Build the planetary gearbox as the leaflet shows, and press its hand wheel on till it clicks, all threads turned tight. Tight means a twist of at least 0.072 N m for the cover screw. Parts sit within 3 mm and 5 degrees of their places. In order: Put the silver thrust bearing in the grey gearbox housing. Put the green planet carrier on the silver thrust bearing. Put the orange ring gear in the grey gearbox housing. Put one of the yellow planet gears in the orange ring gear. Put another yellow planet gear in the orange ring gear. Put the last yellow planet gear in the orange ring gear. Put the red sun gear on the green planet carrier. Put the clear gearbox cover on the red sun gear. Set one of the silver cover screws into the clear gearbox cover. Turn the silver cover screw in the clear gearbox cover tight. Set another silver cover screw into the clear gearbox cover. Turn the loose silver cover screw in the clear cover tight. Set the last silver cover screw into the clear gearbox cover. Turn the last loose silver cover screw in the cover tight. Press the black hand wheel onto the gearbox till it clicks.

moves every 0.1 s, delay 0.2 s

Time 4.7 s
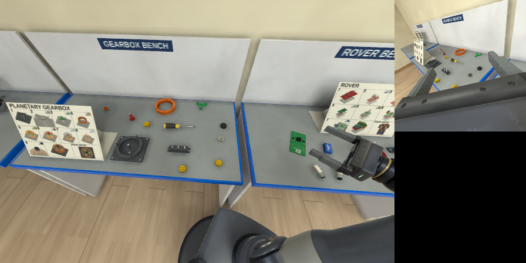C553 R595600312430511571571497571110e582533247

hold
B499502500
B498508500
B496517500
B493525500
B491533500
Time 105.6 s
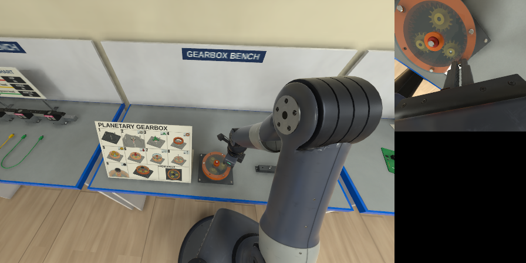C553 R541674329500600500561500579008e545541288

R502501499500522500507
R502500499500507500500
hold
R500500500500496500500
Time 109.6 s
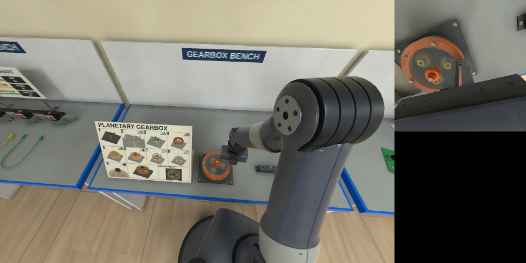C553 R541674329500600500599500483008e545541288

hold
R501500499500524500500
R501500499500547500500
R501500499500555500500
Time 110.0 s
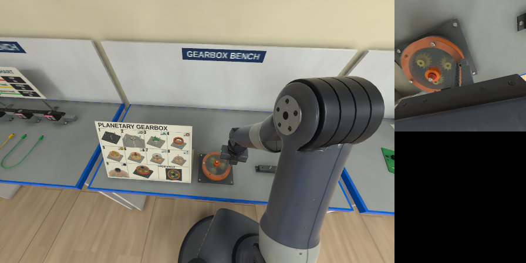C553 R541674329500600500599500483007e545541288

R501500499500556500500
R501500499501556501500
R501500499501555501500
R501500500500555501500
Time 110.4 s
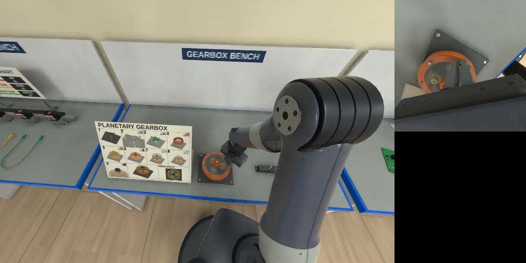C553 R541674329500600500559499419007e545541288

R501500500500556500500
R501500500500556500500
R501500500500555501500
R501500500500556501500
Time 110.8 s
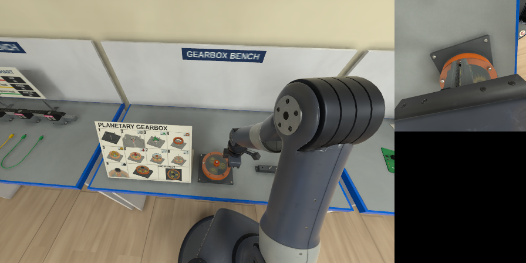C553 R541674329500600500480500402007e545541288

R501500500500555501500
R501500500500555500500
R501500500500556500500
R501500500501555500500
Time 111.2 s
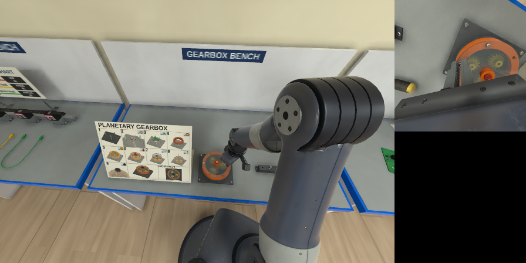C553 R541674329500600500414500449007e545541288

R502500501501555501500
R502500501500555501500
R502500500500556500500
R502500500501556500500
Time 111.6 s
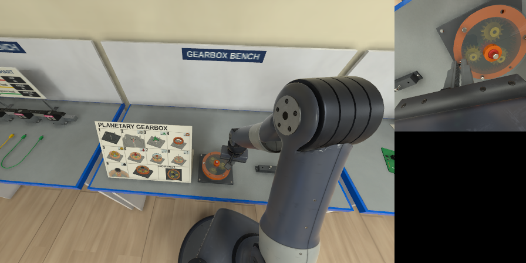C553 R541674329500600500405500530007e545541288

R502500500501556500500
R502500500500556500500
R502500500500555500500
R502500500500555500500
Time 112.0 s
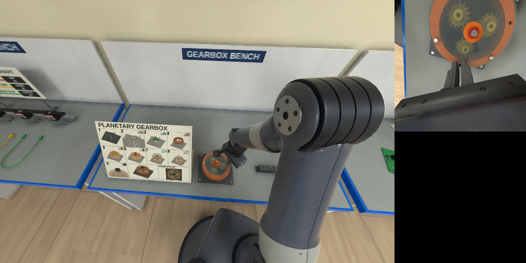C553 R541674329500600500459500591007e545541288

R502500500500555500500
R502500500500555500500
R502500500500555500500
R502500499500550500500
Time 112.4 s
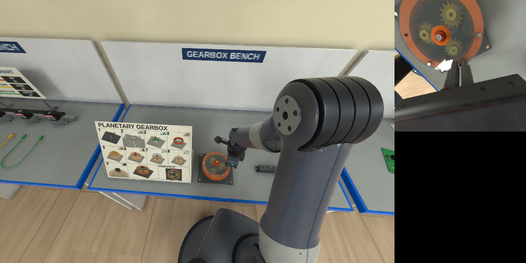C553 R541674329500600500540500592007e545541288

R502500499500542500510
R502500499500525500508
hold
hold
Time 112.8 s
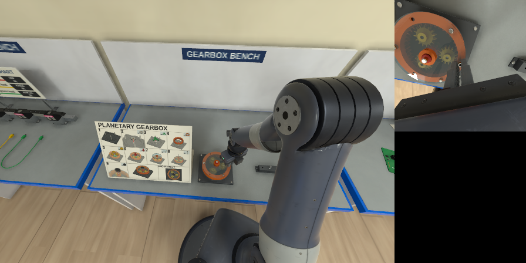C553 R541674329500600500591500541010e545541288

R500500500500496500500
R500500499500477500500
R501499499500456500500
R501499499501446499500
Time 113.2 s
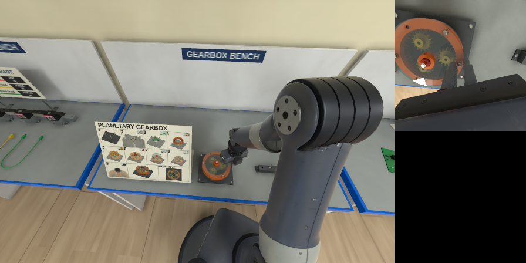C553 R541674329500600500594500535015e545541288

R501499500501444499500
R500499499500444500500
R500500499500444500500
R501500499500445500500
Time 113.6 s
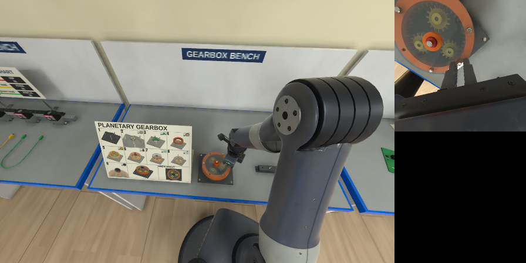C553 R542674329501600500545499589015e545541288

R501499499500445499500
R501499499500445499500
R500500499500445500500
R500500499500444500500
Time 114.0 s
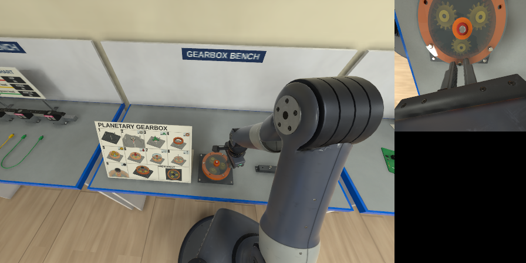C553 R542674329500600500464500593015e545541288

R501499500500445499500
R501499499500445499500
R500500499500444500500
R500500499500444500500
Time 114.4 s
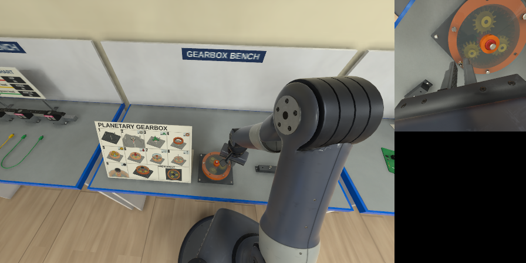C553 R542674329500600500407500536015e545541288

R501499500500445499500
R501499499500444499500
R500499499500445500500
R500500499500445500500
